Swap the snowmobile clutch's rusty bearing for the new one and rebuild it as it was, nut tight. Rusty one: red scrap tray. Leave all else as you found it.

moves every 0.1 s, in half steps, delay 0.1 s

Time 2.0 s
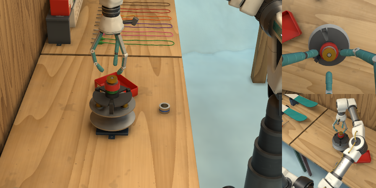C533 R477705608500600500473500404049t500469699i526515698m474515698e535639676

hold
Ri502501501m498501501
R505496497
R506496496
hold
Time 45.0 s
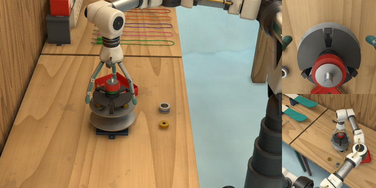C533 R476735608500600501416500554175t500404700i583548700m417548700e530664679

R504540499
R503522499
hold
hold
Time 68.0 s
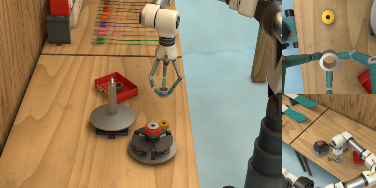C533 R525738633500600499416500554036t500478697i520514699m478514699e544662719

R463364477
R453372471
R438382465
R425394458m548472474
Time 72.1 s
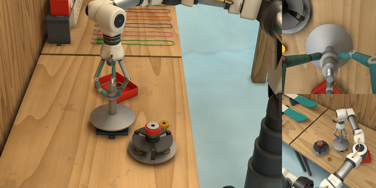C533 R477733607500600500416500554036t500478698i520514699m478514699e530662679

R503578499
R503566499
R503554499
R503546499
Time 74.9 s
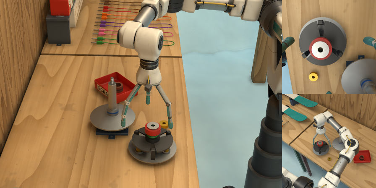C533 R511738575500600500416500554175t500405699i582547700m417548699e530662661

R524562479
R512548489
R505528497
hold
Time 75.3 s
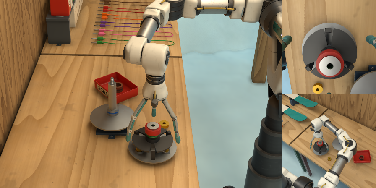C533 R514747572500600500416500554175t500404699i584548700m417548699e529667659

hold
hold
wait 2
R501508498
R501522498
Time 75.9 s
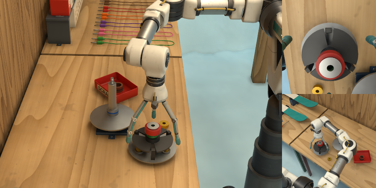C533 R513748572500600500416500554175t500404699i584548700m417548699e529667660

R501542498
R501556498
R501562498
R501558498
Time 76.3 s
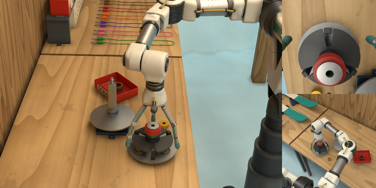C533 R513755572500600500416500554175t500404699i584548700m417548699e529672659

R500546500
R503534499
R503520499
hold
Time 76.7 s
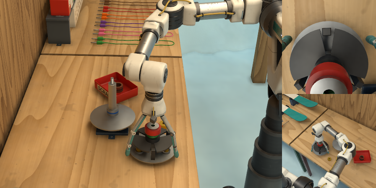C533 R513763572500600500416500554175t500404699i584548700m417548699e529676659

hold
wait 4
R500498500
hold
hold
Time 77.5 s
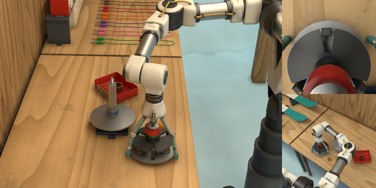C533 R513764572500600500416500553175t500404699i584548700m417548699e529676659

hold
Rt500503500i497499500m503498500
Rt500505500i496497500m505497500
Rt500505500i496498500
Rt500505500i496498500m504498500
Rt500499500i496498500m505497500
Rt500499500m501500500
Rt500503501i500499500m502499501
Rt500520504i479488505m523487505
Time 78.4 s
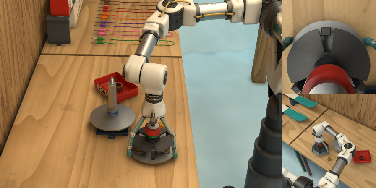C533 R513764572500600500416500554168t500408699i577544700m422545699e529676659

R503498499t500537505i457475505m545474505
Rt500549504i440466500m562464500
Ri441465500
R500492500t500546504
R500484500
R500474500
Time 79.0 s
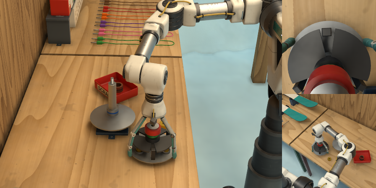C533 R513764572500600500416500554162t500412700i574544700m424545700e529676659

R503464499
R505460497
R505464497
R503466499
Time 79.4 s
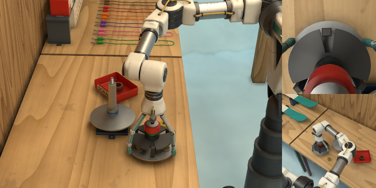C533 R513760572500600500416500554162t500413700i574544700m424545700e529674659

hold
Ri442466501
hold
Rm560464501
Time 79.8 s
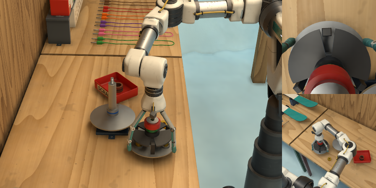C533 R513758572500600500416500554162t500413700i574545700m424545700e529672659

hold
R503484497
R505472497
R503452499
R503432499
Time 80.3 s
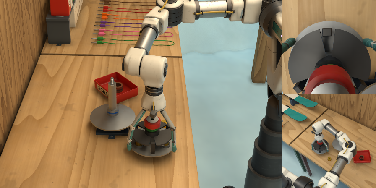C533 R513755572500600500415501553162t500413700i574545700m424546700e529671660

R499410502
R499390502
R498376506
R493368508i441466501m561465501
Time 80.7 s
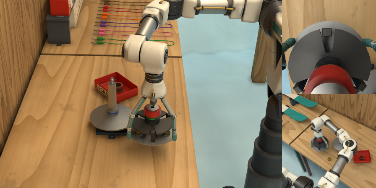C533 R512740573500600500416500553162t500413700i574545700m424546700e530663661

R489366515
R483366520
R477370526
R468374532e513440513
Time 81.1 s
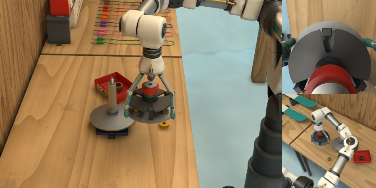C533 R509719576500600500415501553162t500413700i574545700m425546700e531653663

R459384541e512446515
R452396549e511452516
R445412557e509464522
R439426564e507476523
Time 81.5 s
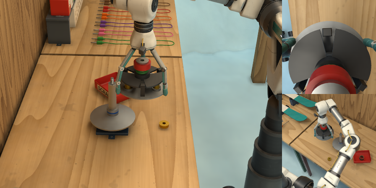C533 R501702584501600500415501553162t500413700i575545700m425546700e533645666

R432444570e504486525
R424462576i440467501e504494527
R421480579e502500526
R423498578e499508523
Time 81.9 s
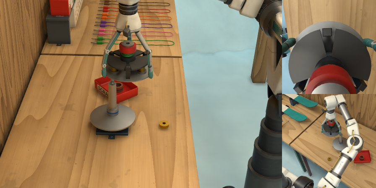C533 R487696597501600499416501553162t500414700i574545700m424546699e533643671

R435520567e497518522
R451542553e495526521
R468558533e492534516
R484566518e493534515
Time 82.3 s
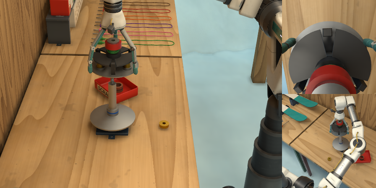C533 R477703607501600499416501554162t500414700i574546700m424546699e532647676

R496560505
R503546499
R505528497
R505516497
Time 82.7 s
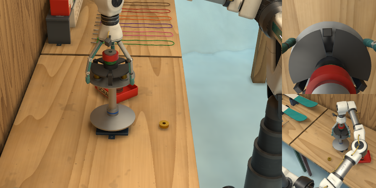C533 R476714608500600500416501554162t500414700i574546700m424546699e532652678

R505512497
R505510497
R505504497
hold
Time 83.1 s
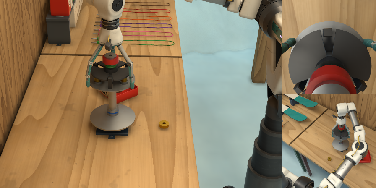C533 R476716608500600499416501554162t500414700i574546700m424547699e531653678

hold
R503498499
R503492499t500543504i440467501m561465501
R503488499
R503484497
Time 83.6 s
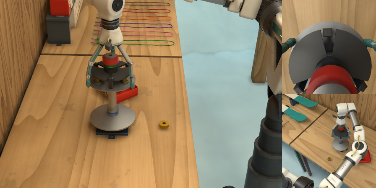C533 R476716608501600500416501553162t500414700i574546700m424547699e531653678

R505488497
R506494496
R506498496
R506502496
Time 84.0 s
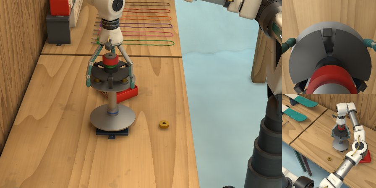C533 R476716608500600500416501554162t500414700i574546700m424547699e531653678

hold
R505502497
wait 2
R503498497
R503492497
R506488496m562466501
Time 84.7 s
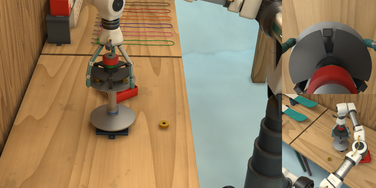C533 R476716608501600500416501554162t500414700i574546700m424547699e531653678

R506484494
R506488494
R504492493
R504498495i439468501
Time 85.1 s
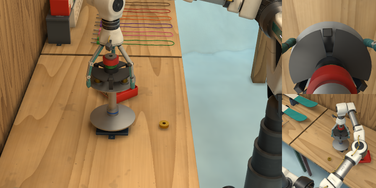C533 R477716607501600500416501553162t500414700i574546700m425547699e531653677

R504502495
hold
hold
Ri439466500
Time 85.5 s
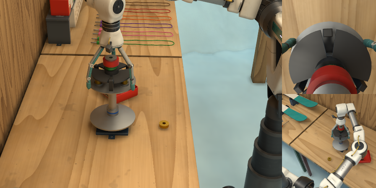C533 R477718607501600500416501553162t500414700i574547700m424547699e531654677

hold
hold
R503500497
R505514497
R504530499
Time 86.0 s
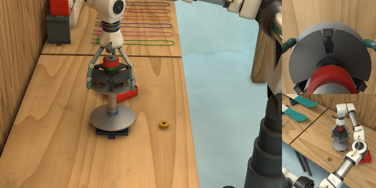C533 R477719607500600500415500553162t500414700i574547700m424547699e531655678

R503542499i440467501m563467501
R503546499
R504546499
R505548497
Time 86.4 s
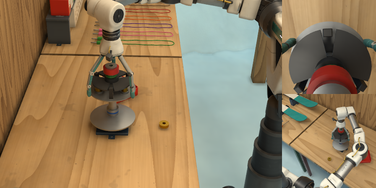C533 R477728607500600500416501554162t500414700i574546700m425547699e530659679

R503546497
R503540497
R503532497
R503524497
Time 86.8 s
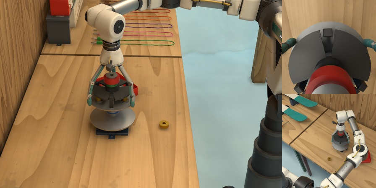C533 R477737607501600500416501554162t500414700i574546700m424547699e530664679

R504522499
R503520499
R503516499
R503506497i439468500m563467500
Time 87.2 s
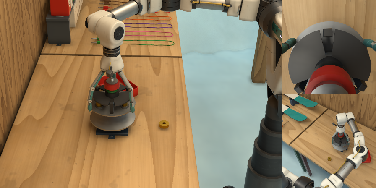C533 R477742607500600500416501554162t500414700i574546700m424547699e530666680

Ri438468500
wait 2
R503504499t500521503i469484504m532483505
Rt500499500i500499500m500500501
R503502499i501500500m499500500
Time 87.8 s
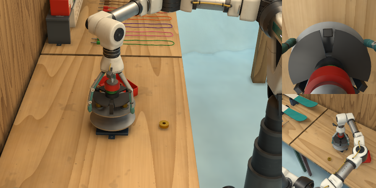C533 R477742607500600499416500554163t500414700i574547700m423548699e530667679

R503500499t500499500i501500500m499500500
Rt500499501i501500501m500500501
R504496499t500498501i502501501m499501501
R504488499t500492500i505501500m496501500
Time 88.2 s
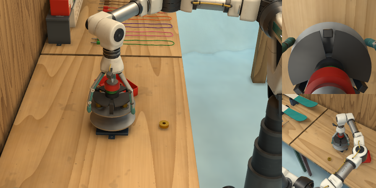C533 R477743607500600500416500554170t500411700i577549700m420549699e530667679

R503476499m496500500
R502456501i504499499m498499500
R500436500i502499500
R500422500
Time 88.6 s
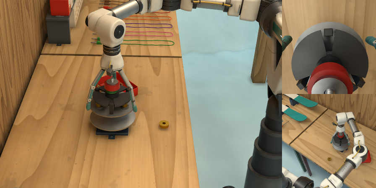C533 R477737608500600500416500554175t500403700i583548699m417549699e530664680

R502422501m500499500
R502436501
R502452501
R503472499
